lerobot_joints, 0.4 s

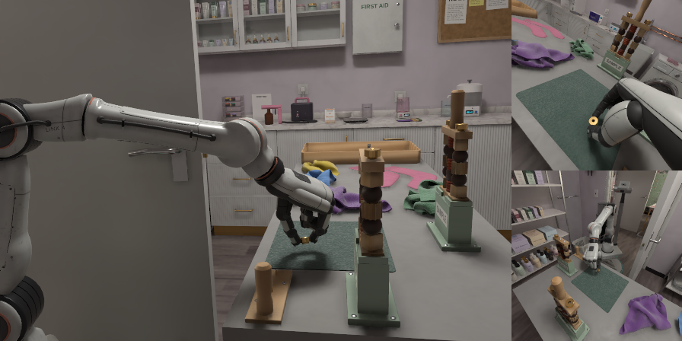R joints 35 4 98 10 46 -21, 616 -279 839, 18 20 -96, 83 -55 4, 8, tips 22 46 176, 23 86 178, 9 64 89, -14 60 80, -31 60 72. Torso joints 191. Base. Camera -71 -904 1187, 65 74 -20, 74 -67 -5
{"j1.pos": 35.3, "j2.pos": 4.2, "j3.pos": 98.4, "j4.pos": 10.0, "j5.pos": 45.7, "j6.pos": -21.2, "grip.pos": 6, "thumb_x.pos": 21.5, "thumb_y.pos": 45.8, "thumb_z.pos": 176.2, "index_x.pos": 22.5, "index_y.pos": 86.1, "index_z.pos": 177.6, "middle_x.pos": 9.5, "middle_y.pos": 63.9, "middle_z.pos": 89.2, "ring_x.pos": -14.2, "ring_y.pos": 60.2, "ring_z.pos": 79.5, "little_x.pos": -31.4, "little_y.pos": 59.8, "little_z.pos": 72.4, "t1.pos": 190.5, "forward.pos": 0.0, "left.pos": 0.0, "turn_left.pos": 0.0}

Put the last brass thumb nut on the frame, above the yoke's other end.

{"j1.pos": 43.4, "j2.pos": 7.0, "j3.pos": 100.1, "j4.pos": 34.6, "j5.pos": 51.2, "j6.pos": -37.1, "grip.pos": 0, "thumb_x.pos": 22.4, "thumb_y.pos": 56.6, "thumb_z.pos": 173.1, "index_x.pos": 23.3, "index_y.pos": 75.7, "index_z.pos": 174.3, "middle_x.pos": 9.4, "middle_y.pos": 64.0, "middle_z.pos": 89.1, "ring_x.pos": -14.6, "ring_y.pos": 60.2, "ring_z.pos": 79.7, "little_x.pos": -30.9, "little_y.pos": 59.8, "little_z.pos": 72.4, "t1.pos": 190.6, "forward.pos": -0.1, "left.pos": 0.0, "turn_left.pos": 0.0}
